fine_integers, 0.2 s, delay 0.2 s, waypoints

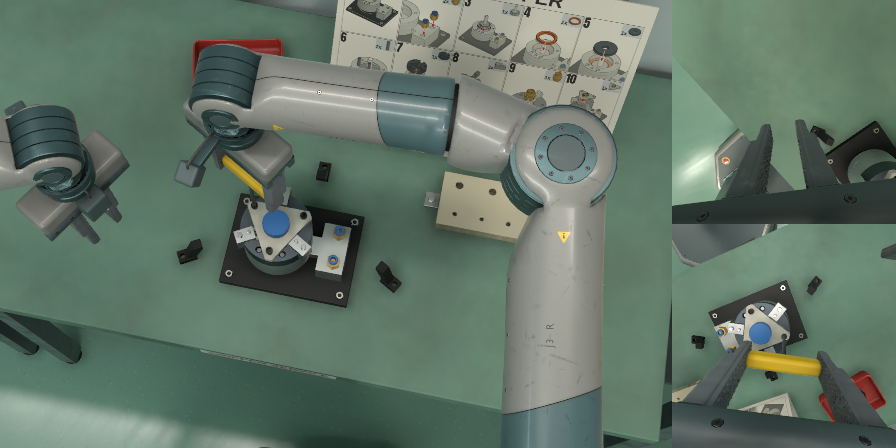R 540 115 211, 0 0 -100, 56 83 0, 79. L 474 306 159, 0 0 -100, 83 -56 0, 29. Base. Camera 119 -40 1328, 32 3 -95, 13 -99 1
53982,11509,21112,-9215,-30024,28,7882,47381,30569,15933,-27745,-14699,-59,2894,0,0,0

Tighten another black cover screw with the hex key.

53995,11561,20919,-23301,-21154,-17,6898,47406,30548,15929,-27747,-14701,-56,2894,-10,1,3
